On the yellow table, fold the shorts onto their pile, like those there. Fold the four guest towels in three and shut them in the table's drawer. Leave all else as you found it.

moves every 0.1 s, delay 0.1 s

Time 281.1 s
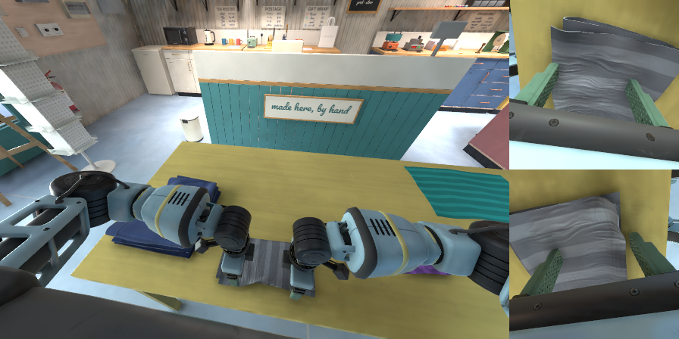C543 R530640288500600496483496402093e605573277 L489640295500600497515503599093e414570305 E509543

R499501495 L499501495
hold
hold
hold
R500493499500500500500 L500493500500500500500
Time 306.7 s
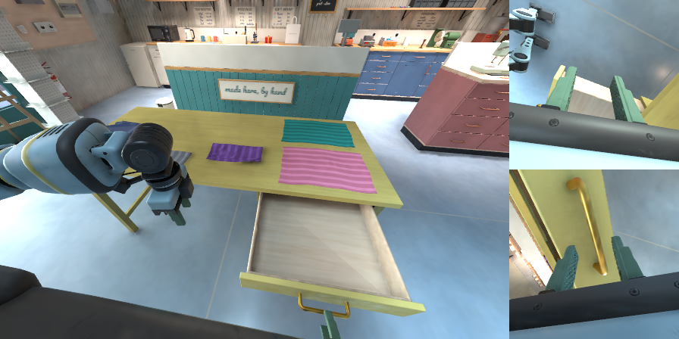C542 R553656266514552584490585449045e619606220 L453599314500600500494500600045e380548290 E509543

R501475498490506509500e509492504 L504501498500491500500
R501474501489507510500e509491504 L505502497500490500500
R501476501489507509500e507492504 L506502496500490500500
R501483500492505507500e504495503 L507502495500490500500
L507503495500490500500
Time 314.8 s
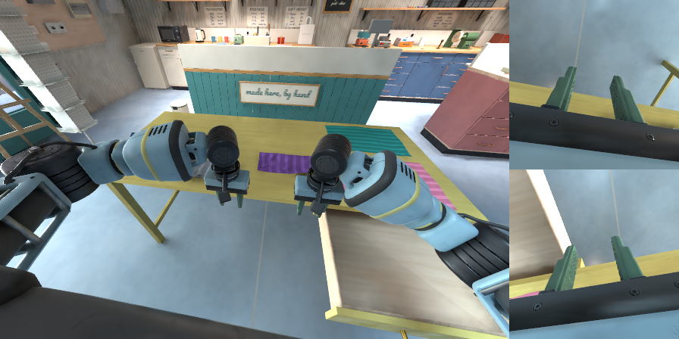C542 R541608321500600500401500515045e601576278 L482608329500600500401500515045e409554307 E509543

B515523500
B516526500
B518529500
B520531500
B521533501
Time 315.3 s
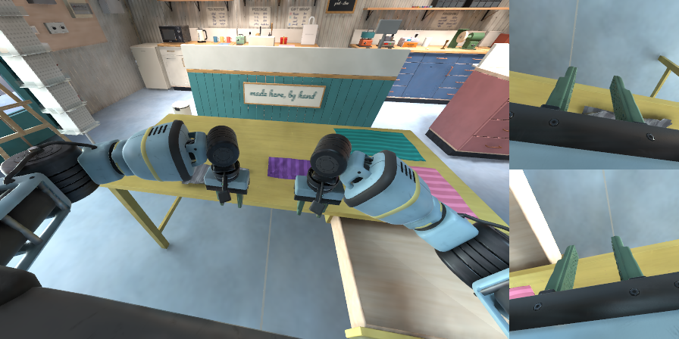C542 R541608321500600500401500515045e601576279 L482608329500600500401500515045e409554307 E509543

B522535501
B523536500
B524536500
B524538500
B524538500
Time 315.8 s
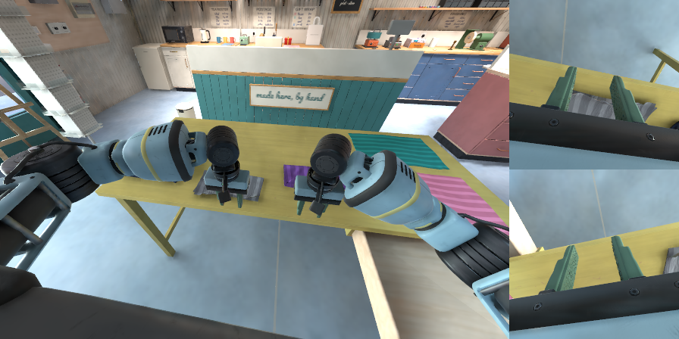C543 R541608321500600500401500515045e601576278 L482608329500600500401500515045e409554307 E509543

B525538500
B524537500
B523537500
B523536500
B522535500
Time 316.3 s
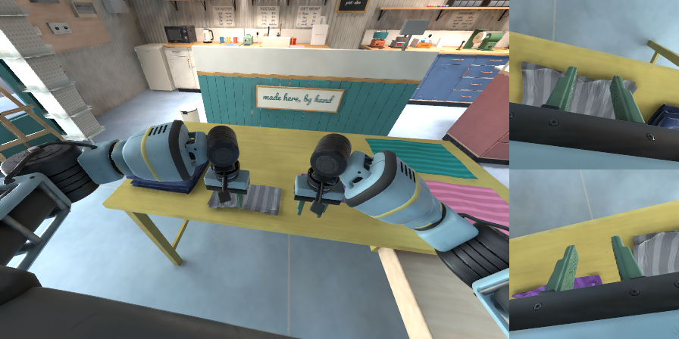C542 R541608321500600500401500515045e601576279 L482608329500600500401500515045e409554307 E509543

B521532500
B519530500
B518528500
B516525500
B514522500
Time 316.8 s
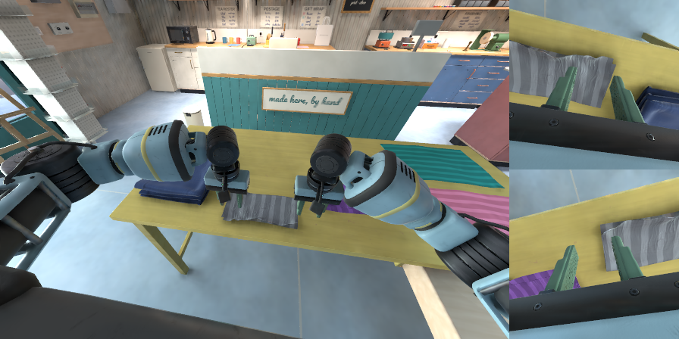C543 R541608321500600500401500515045e601576278 L482608329500600500401500515045e409554307 E509543

B513520500
B511516500
B508512501
B505509501
B503506500
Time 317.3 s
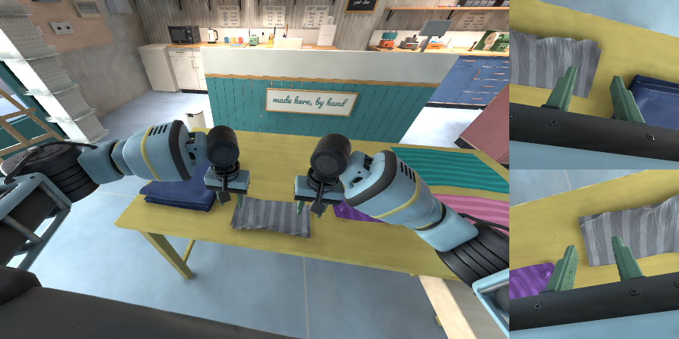C543 R541608321500600500401500515045e601576278 L482608329500600500401500515045e409554306 E509543

hold
hold
hold
hold
hold
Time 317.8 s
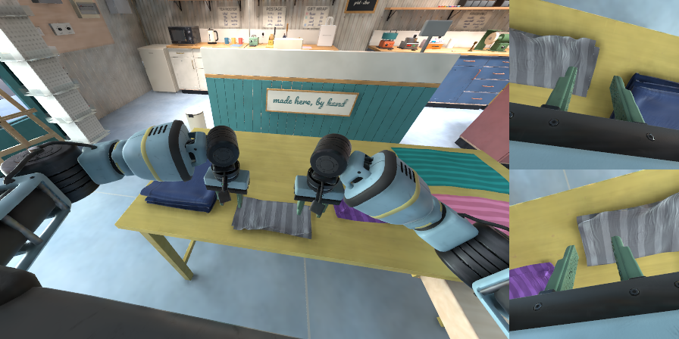C542 R541608321500600500401500515045e601576278 L482608329500600500401500515045e409554307 E509543

R500501501 L500501501
R501505505e502495501 L504505505
R502511510e503490503 L508511509
R503517517e503487504 L511518514
R503523520e499492504 L513524517
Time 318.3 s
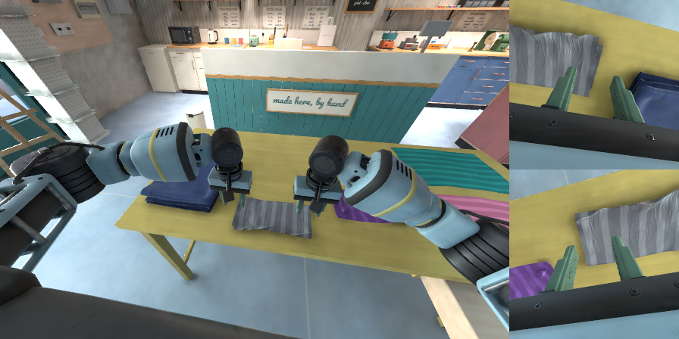C542 R542613325500600500401500515045e602573280 L485613333499600500401500515045e413557308 E509543

R503525519 L513526517
R503527516 L512527515
R502527513 L510527513
R502528511 L509528510
R501529508 L508529508500500499500
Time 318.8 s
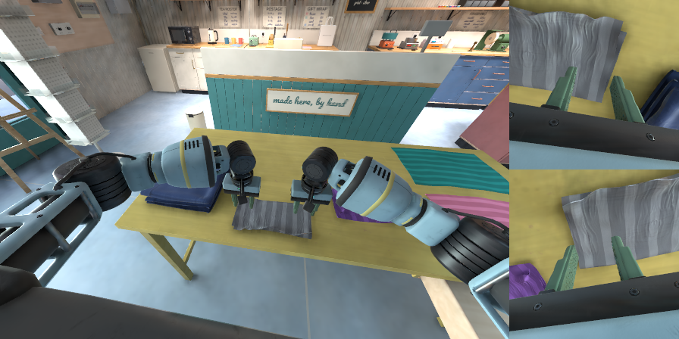C543 R544628334500600500401500515045e598576280 L491628341499600500401499515045e423564309 E509543

R501530505 L506529506
R501525504 L504524504
R500518502 L503517502
R500509501 L501509501
hold
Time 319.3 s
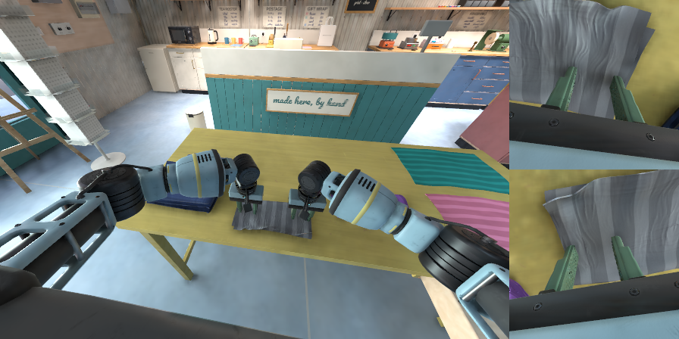C543 R544640335500600500401500515045e596581279 L493639343500600500401500515045e427570308 E509543

hold
R500501499
hold
R500500500
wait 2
L500501499
R500502500 L500502499
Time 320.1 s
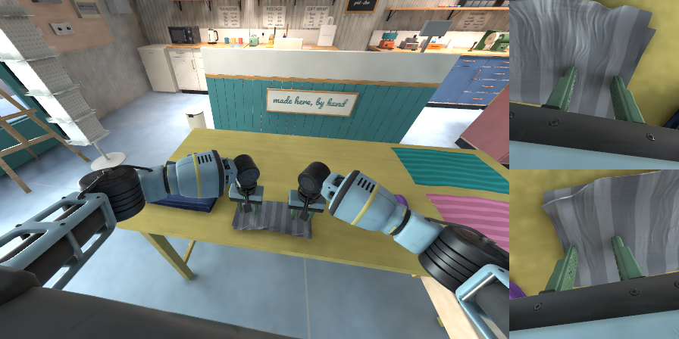C543 R544640335500600500401500515045e596581279 L493639343500600500401500515045e427570308 E509543

R500503500 L500503500
R500504500 L500504500
R500505500500500500490 L500504500500500500490
R498504500500500500490 L501504500500500500490
R497504500500500501490 L503504499500500500490
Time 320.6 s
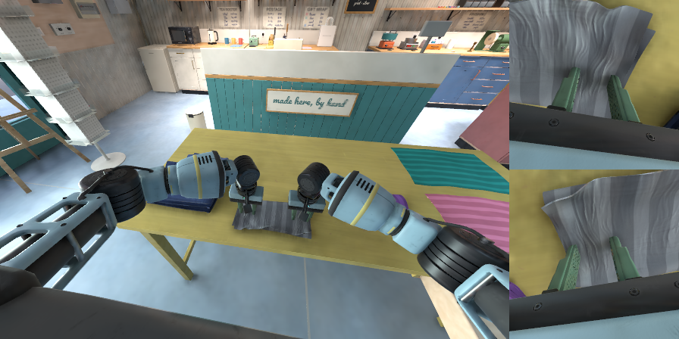C542 R544640336501600500401501515035e595581279 L493640344500600500401500515035e427570308 E509543

R496504501 L505504499
R496504501500500501490 L505504499499500499490
R496504501500500500490 L505504499
R495504500499500500490 L505503499500500499490
R495504500 L505503499500500499490
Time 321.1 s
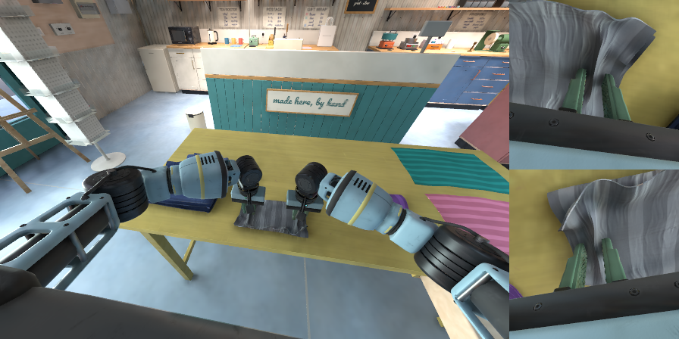C542 R542640336501600500401501515017e594581280 L495640343500600500401500515013e429571308 E509543

R495503501500500501492 L504504499499500500495
R495503501 L504504499
R496504501500500501495 L505503499500500499500
R496504500 L505503499
R497504500 L505504499500500499495
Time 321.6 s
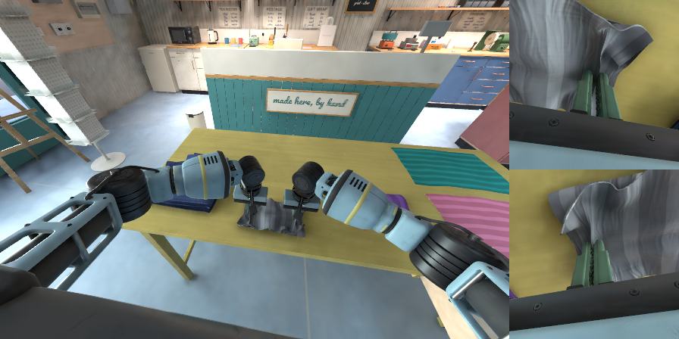C542 R540640336500600500401500515002e592582280 L497640343500600500401500515007e430571308 E509543

hold
hold
L501503499
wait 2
L500504499499500500500
R499504500
hold
R499504500500500500511 L500504500500500500511
R500503500 L499503500
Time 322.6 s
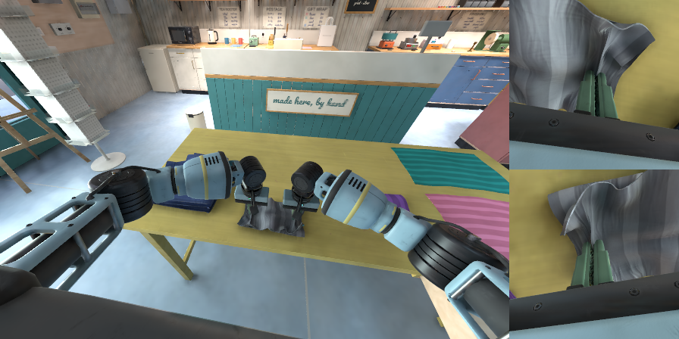C542 R539640336500600500401500515002e592582281 L498640343500600500401500515003e431571308 E509543

R503503500500500501509 L497503500499500500505
R505503499 L495503501
R505503499500500500508 L495503501500500500508
R505503499 L495503500
R506503499500501500508 L495503500500500500508
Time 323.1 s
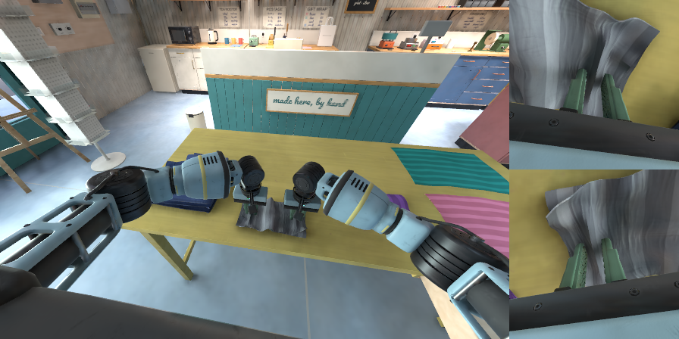C542 R540640336500600500401500514022e593582280 L496640343500600501401500515022e429571308 E509543

R506503499 L495503501
R505503499500500500508 L495503501499500500508
R505503500 L495503501
R505503500499500500507 L495503501500500500508
R505503499 L495503501
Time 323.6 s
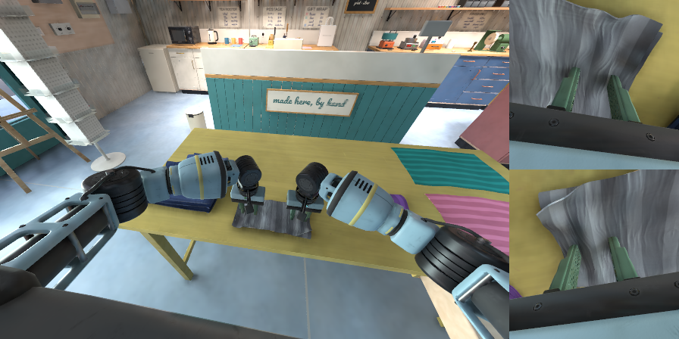C542 R543640336500600500401500515043e595582279 L494640343500600500401500515044e427571308 E509543

R505503499 L496503500
L497503500
R503503500
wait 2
R502503499 L498503500
R502503496 L497503497
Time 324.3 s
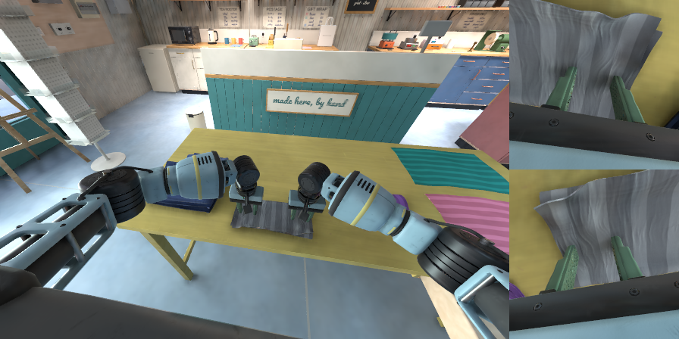C542 R544640335500600500401500515044e596582279 L493640343500600501401500515045e426571308 E509543

R501503492 L497503493
R499502487 L497503487
R499503484 L496502484
R499503483 L496502482
R499502482 L496503483
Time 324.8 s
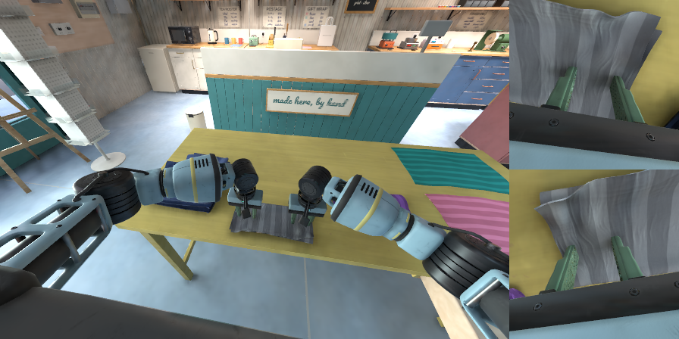C542 R543640330500600500401500515044e599583276 L492640338500600501401500515045e423571307 E509543

R499503485 L496502486
R500503490 L497502490
R500503494 L498503494
hold
hold
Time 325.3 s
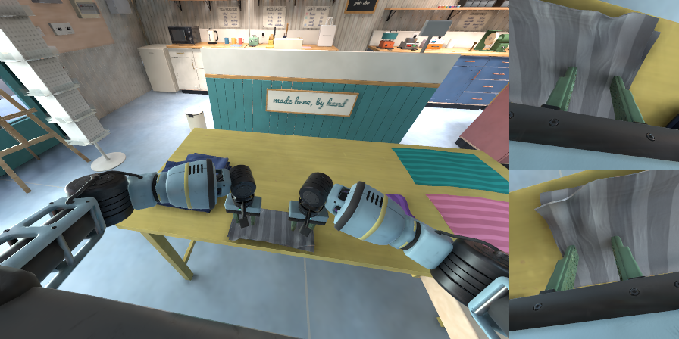C542 R542640325500600500401500515044e601584274 L491640332500600501401500515045e420572306 E509543

hold
R501502497 L499502498
R500502494 L498502495
R500503490 L497502491
R499503487 L497502487
R499502485 L497502485
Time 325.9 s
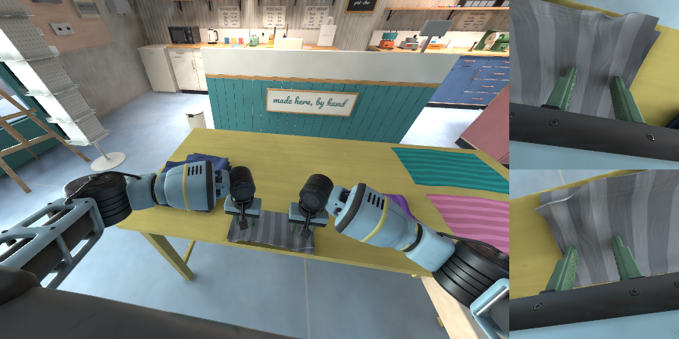C543 R542640322500600500401500514044e602585273 L491640330500600501401500515045e419573305 E509543

R499502484 L496502485
R499503484 L496502485
R499502484 L497502485
R499502486 L497502486
R500503489 L497502489
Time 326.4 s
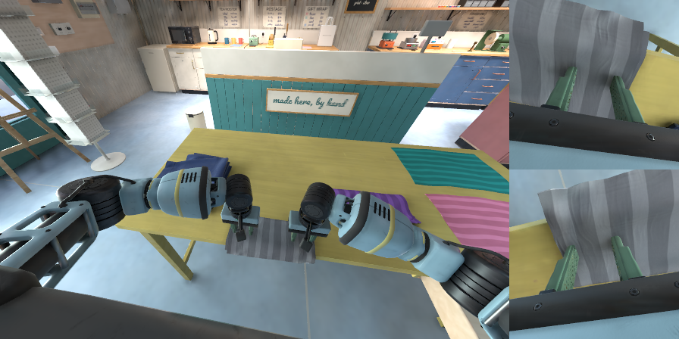C543 R541640314500600500401500515044e604587270 L490640322500600501401500515045e416574304 E509543

R500503493 L498503493
hold
hold
hold
hold
